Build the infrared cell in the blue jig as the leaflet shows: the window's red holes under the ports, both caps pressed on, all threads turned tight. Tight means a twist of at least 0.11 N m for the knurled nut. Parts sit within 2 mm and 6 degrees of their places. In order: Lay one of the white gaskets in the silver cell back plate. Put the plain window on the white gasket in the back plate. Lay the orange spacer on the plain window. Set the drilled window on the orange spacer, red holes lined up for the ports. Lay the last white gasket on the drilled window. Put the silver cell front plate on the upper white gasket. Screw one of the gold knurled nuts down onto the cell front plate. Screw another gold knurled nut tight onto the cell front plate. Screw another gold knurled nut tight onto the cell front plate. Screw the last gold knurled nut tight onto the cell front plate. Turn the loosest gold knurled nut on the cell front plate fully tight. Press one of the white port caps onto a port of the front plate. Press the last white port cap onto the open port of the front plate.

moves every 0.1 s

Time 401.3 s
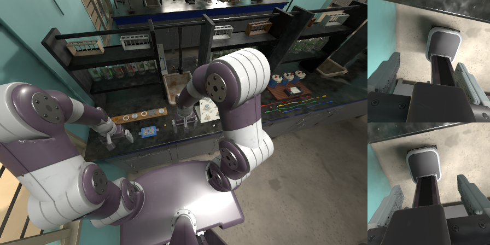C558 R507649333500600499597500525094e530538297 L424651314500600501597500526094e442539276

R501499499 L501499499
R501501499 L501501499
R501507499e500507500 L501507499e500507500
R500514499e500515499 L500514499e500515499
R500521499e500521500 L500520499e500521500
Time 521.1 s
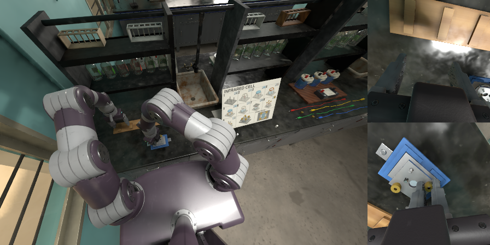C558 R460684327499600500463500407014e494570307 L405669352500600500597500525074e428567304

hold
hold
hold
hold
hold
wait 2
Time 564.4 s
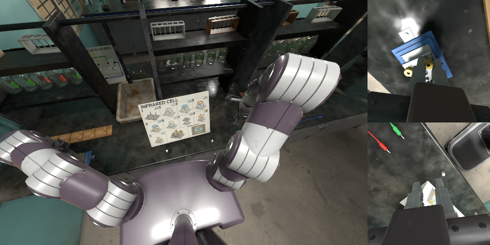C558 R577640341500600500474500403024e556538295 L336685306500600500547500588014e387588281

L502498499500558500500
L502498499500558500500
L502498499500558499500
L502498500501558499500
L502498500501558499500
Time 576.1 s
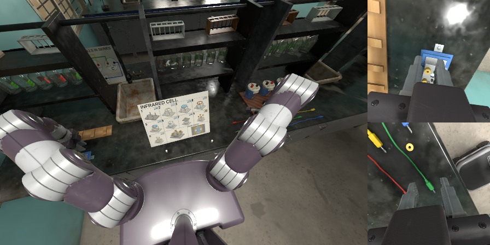C558 R620674354499600499488499401040e586565318 L359670315499600500527500404024e401568284

R543532511501496498500
R533524508501497499500
R521515505501498499500
R511506502
hold
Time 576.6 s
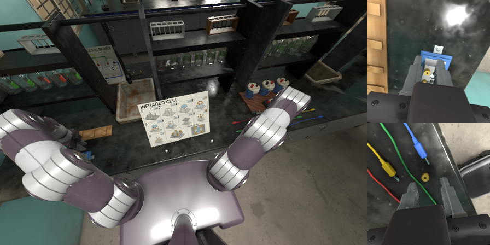C558 R632683358499600500492500400040e596580322 L359670315500600500527500404024e402568284

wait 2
R500499500
hold
L500500499
L499500499
hold
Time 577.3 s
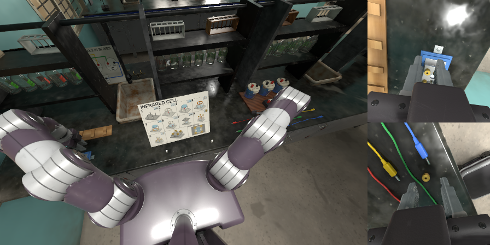C558 R632683358500600500492500400040e596580322 L359670315500600500527500404024e402568284

hold
L500500499
hold
R500503500
R500509502
R499514502
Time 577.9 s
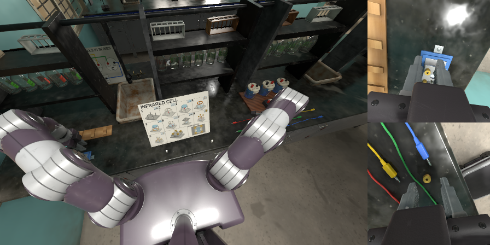C558 R632686359500600500492500400040e596582323 L359670315500600500527500404024e402568285

R499517502
R500516501
R500514500
R500509499
hold
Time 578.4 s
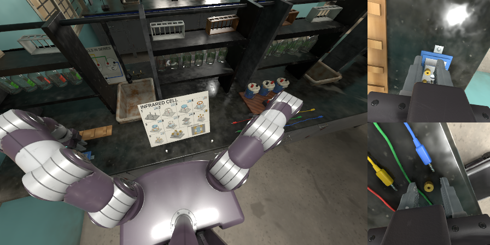C558 R632693360500600500492500400040e598588325 L359670315500600500527500404024e402568284

hold
hold
R500499499500500499470
hold
hold
hold
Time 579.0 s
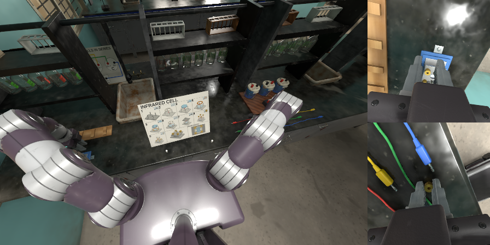C558 R632693360501600500492500400015e597588325 L359670315500600500527500404024e402568284

hold
R500499499500500500495
R500495499500500500504
R500487499
R499476499
R498466499
R489464497
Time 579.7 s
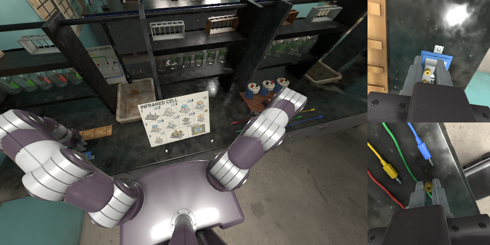C558 R632684360501600500492500400015e596581323 L359670315500600500527500404024e402568284

R474469494
R458479491
R444490488500499501500
R436496486
R434498485
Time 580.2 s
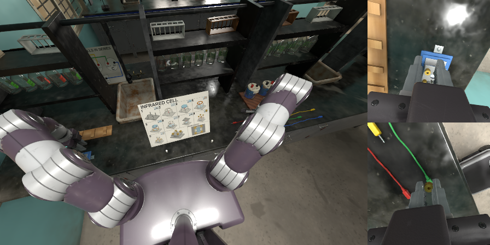C558 R610675355501600501493501400015e582565320 L359670315500600500527500404024e402568285

R434498485
R434499485
R434499486
R434499485
R434498485
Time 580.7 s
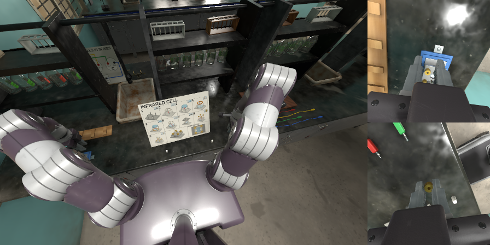C558 R576675347502600500493500400015e564556318 L359670315500600500527500404024e402568285

R434498486500500502500
R436499486
R439499486
R441499487
R443499487
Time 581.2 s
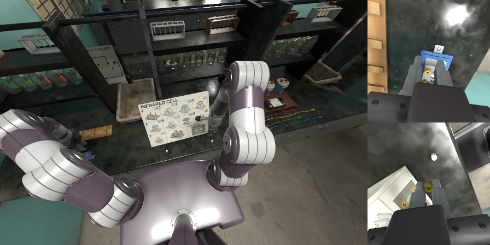C558 R544674340502600500493501400015e544552316 L359670315500600500527500404024e402568285

R452500488 L501499499
R465500491
R479500495
hold
R499500499
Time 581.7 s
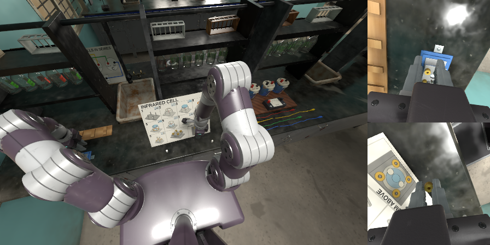C558 R528674336501600500493500400015e534552313 L360670315500600500527500404024e402568285

hold
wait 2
R501499499
R502499499
R503500500
hold
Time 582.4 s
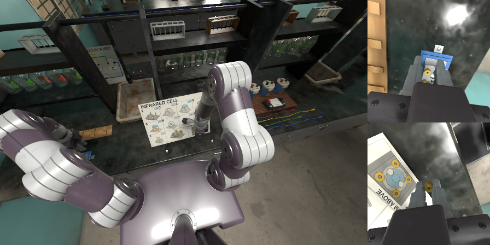C558 R528674336501600500493500400015e534552314 L359670315500600500527500404024e402568285

hold
hold
B500502500
R501499499 B500509500
B500519500
B500530500
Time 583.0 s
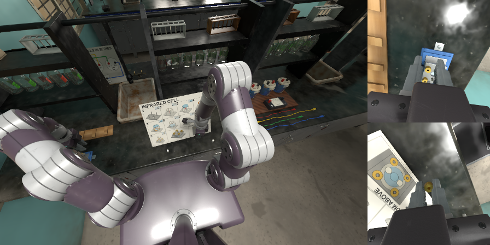C558 R527675336500600500493500400015e533552313 L359670315500600500527500404024e400568284

B500539500
B500548499
B500555499
B500561499
B500564500
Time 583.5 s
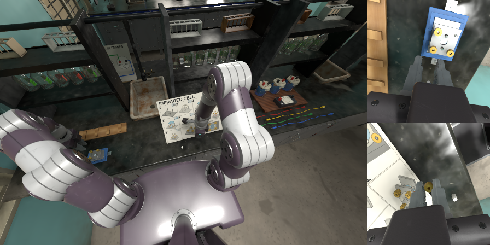C558 R528674336501600500493500400015e534552313 L359670315500600500527500404024e402568284

B500567500
B500568499
B500568499
B500566499
B500562500
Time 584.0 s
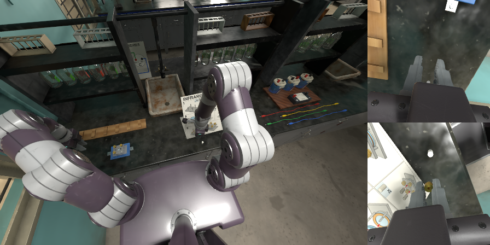C558 R529674336501600500493500400015e535552314 L360671315500600500527500404024e403568285

B500556500
B500549500
B500541499
B500532499
B500522500
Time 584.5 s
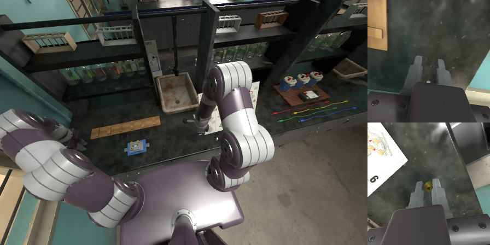C558 R529674336501600500493500400015e536552314 L360671315501600500527500404024e404568285

B500511500
hold
hold
hold
hold
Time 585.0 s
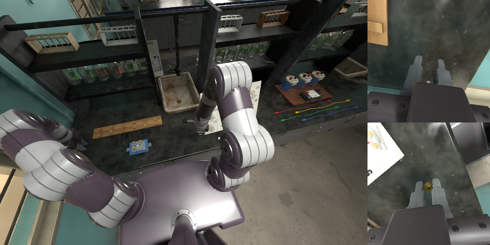C558 R528675336501600500493500400015e534552313 L359670315500600500527500404024e402568284

hold
hold
hold
hold
R495500498500489500500
